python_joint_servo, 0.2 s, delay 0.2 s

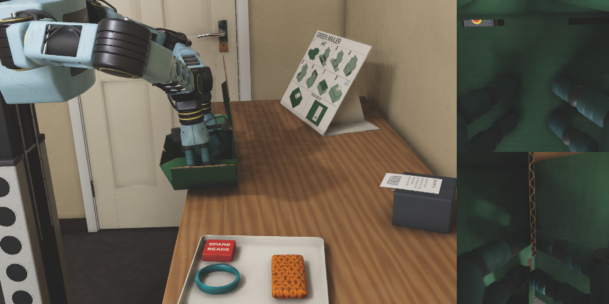R joints 93 36 -118 115 -105 65 -11, 405 -113 41, 11 0 -99, 7 -100 1, 0, tips 19 -7 131, 19 8 125, -19 3 125, -19 -12 131. L joints 63 28 -88 103 -116 85 79, 397 50 16, 1 0 -100, 100 4 1, 29, tips 19 24 130, 19 -21 129, -19 -22 129, -19 23 130. Torso joints 721. Base. Camera 530 -1318 534, -4 94 -34, 100 3 -5
right.servo_j([1.632, 0.631, -2.059, 2.006, -1.840, 1.128, -0.194])
right.gripper.move(0.000)
right.move_thumb(0.019, -0.007, 0.131)
right.move_index(0.019, 0.008, 0.125)
right.move_middle(-0.019, 0.003, 0.125)
right.move_ring(-0.019, -0.012, 0.131)
left.servo_j([1.101, 0.486, -1.539, 1.804, -2.026, 1.480, 1.371])
left.gripper.move(0.029)
left.move_thumb(0.019, 0.024, 0.130)
left.move_index(0.019, -0.021, 0.129)
left.move_middle(-0.019, -0.022, 0.129)
left.move_ring(-0.019, 0.023, 0.130)
torso.move(0.721)
base.move(0.000, 0.000, 0.000)

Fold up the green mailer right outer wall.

right.servo_j([1.596, 0.508, -2.066, 1.924, -1.860, 1.177, -0.133])
right.move_thumb(0.018, -0.007, 0.131)
right.move_index(0.019, 0.001, 0.121)
right.move_middle(-0.019, -0.003, 0.121)
right.move_ring(-0.019, -0.004, 0.128)
left.servo_j([1.090, 0.482, -1.548, 1.783, -2.031, 1.467, 1.360])
left.gripper.move(0.040)
left.move_thumb(0.019, 0.028, 0.131)
left.move_index(0.019, -0.028, 0.131)
left.move_middle(-0.019, -0.027, 0.131)
left.move_ring(-0.019, 0.028, 0.131)
torso.move(0.720)
